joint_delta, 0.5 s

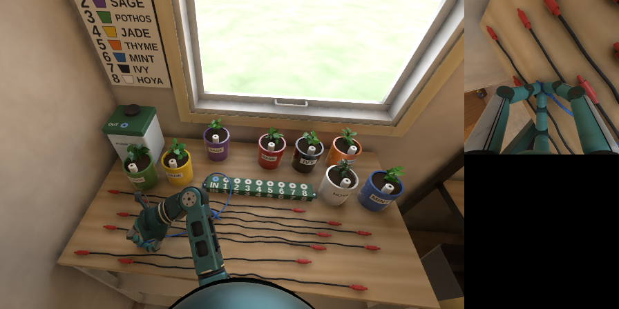R joints -24 10 103 70 -96 113, 332 304 26, -19 46 -87, 31 -81 -49, 7, tips 0 -11 151, 11 6 151, -11 6 151. Torso joints 580. Base. Head 6 48. Camera 108 9 712, 66 7 -75, 11 -99 0

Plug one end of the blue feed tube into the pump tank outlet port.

R500500500500500500511t500517490i473485480m527484480
